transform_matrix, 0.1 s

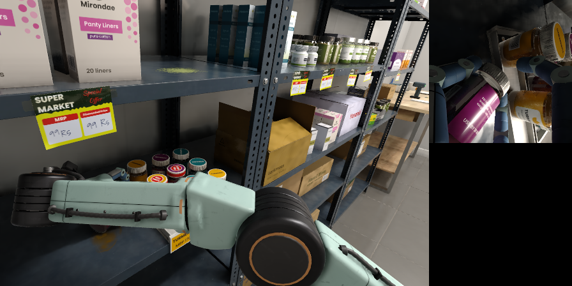R 640 277 908, 58 -60 -55, -47 -80 37, 52, tips 0 -35 147, 27 16 146, -30 19 147. Base. Camera 104 416 1295, 72 -57 -40, -59 -80 8
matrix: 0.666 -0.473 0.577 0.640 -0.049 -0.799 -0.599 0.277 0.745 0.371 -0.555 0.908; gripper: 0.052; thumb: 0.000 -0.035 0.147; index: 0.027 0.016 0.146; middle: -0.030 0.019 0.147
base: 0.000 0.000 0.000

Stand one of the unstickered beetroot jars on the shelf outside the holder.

matrix: 0.633 -0.505 0.587 0.636 -0.087 -0.800 -0.594 0.281 0.769 0.325 -0.550 0.921; gripper: 0.037; thumb: 0.000 -0.032 0.146; index: 0.026 0.015 0.146; middle: -0.026 0.015 0.146
